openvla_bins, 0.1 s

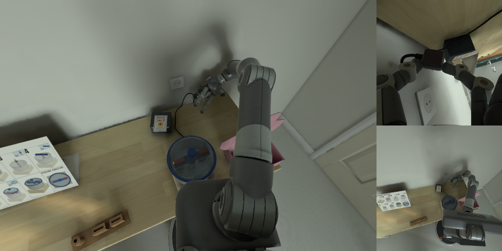R 48 -166 1035, -76 52 39, 2 62 -79, 34, tips 0 -43 175, 30 123 158, 0 14 170, -30 125 157. Base. Head -4 57. Camera 901, 0 -55 -84

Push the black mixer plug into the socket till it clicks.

125 127 125 118 129 138 32 128 128 128 128 128 128 128 128 128 128 128 128 128 128 128 128 128
